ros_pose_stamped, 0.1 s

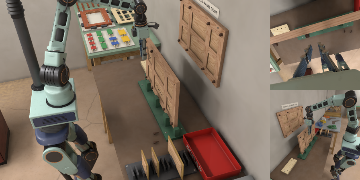R 501 175 1112, 5 0 -100, 6 -100 0, 26. Base. Camera 199 -1180 1953, 14 77 -62, 98 -21 -5
pose: {position: {x: 0.5005, y: 0.1749, z: 1.1116}, orientation: {x: -0.999, y: -0.029, z: -0.026, w: 0.001}}
gripper: {position: 0.0263}
base: {forward: 0.0000, left: 0.0000, turn_left: 0.000}

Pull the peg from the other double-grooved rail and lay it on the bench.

pose: {position: {x: 0.5214, y: 0.1874, z: 1.1255}, orientation: {x: -0.999, y: -0.030, z: -0.026, w: 0.005}}
base: {forward: 0.0002, left: 0.0000, turn_left: 0.000}
